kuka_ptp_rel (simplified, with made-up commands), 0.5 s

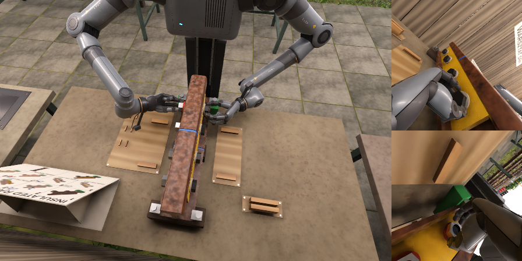R joints 20 62 -48 112 132 -73 147, 328 -66 110, 0 100 0, -88 0 -48, 39, tips 16 17 124, 26 74 125, 6 73 125, -14 43 57. L joints -15 60 -54 120 30 27 83, 332 64 116, -1 -100 0, -100 1 5, 40, tips 18 -18 124, 26 -74 125, 6 -74 125, -14 -43 57. Torso joints 707. Base. Camera 840 87 795, -51 -8 -86, -15 99 0

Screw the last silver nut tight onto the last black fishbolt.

R: PTP_REL {A1 -12.86, A2 11.59, A3 2.09, A4 20.85, A5 -30.08, A6 31.77, A7 -21.96}
R: GRIP(45.8)
R: SET_thumb({thumb_x 0.6, thumb_y 1.6, thumb_z 0.0})
R: SET_index({index_x 0.6, index_y 1.3, index_z 0.0})
R: SET_middle({middle_x 0.0, middle_y 1.3, middle_z 0.0})
R: SET_ring({ring_x 0.2, ring_y -1.2, ring_z 6.3})
L: PTP_REL {A1 8.78, A2 14.20, A3 2.69, A4 15.33, A5 27.24, A6 -34.27, A7 29.69}
L: GRIP(46.7)
L: SET_thumb({thumb_x -0.5, thumb_y -1.1, thumb_z 0.0})
L: SET_index({index_x 0.6, index_y -0.9, index_z 0.0})
L: SET_middle({middle_x 0.0, middle_y -1.2, middle_z 0.0})
L: SET_ring({ring_x 0.3, ring_y 2.0, ring_z 6.9})
